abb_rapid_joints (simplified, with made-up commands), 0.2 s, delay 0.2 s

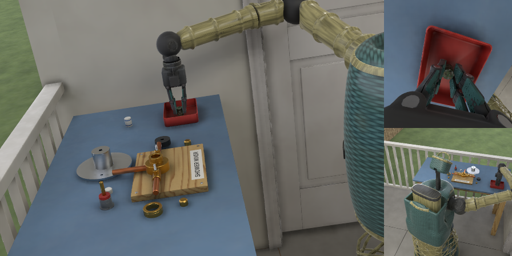R joints 117 55 64 96 105 85 -70, 772 -373 39, 0 0 -100, -96 -29 0, 21. Torso joints 440. Base. Camera 163 1272 702, 30 -87 -39, -95 -27 -15
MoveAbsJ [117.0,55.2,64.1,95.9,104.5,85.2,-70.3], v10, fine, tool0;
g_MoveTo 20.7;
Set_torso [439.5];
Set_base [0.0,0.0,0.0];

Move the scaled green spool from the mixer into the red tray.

MoveAbsJ [116.9,55.2,64.1,95.8,104.6,85.1,-70.3], v10, fine, tool0;
g_MoveTo 37.9;
